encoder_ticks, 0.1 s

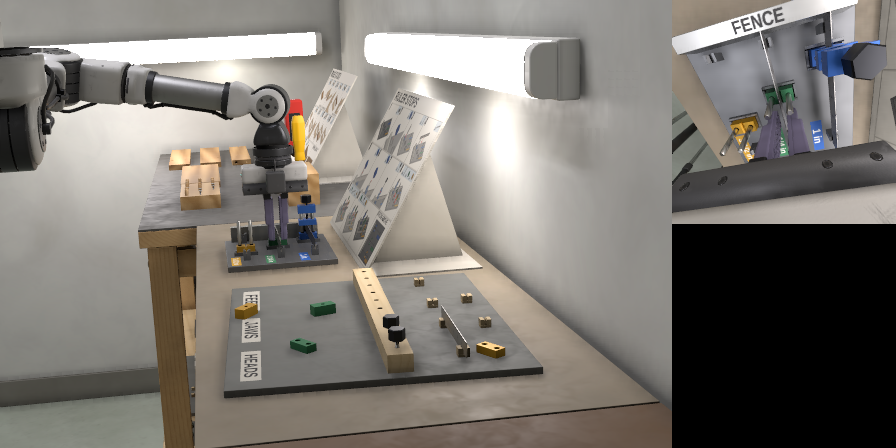R joints -92 99 99 103 83 79 -100, 619 328 44, 0 0 -100, 100 0 0, 10. Torso joints 620. Base. Camera 511 -1314 404, 13 97 -21, 99 -14 -5
1005,3175,3176,3225,2993,2949,908,10,620,0,0,2048

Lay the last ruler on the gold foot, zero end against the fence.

1005,3175,3176,3225,2993,2949,908,10,620,0,0,2048
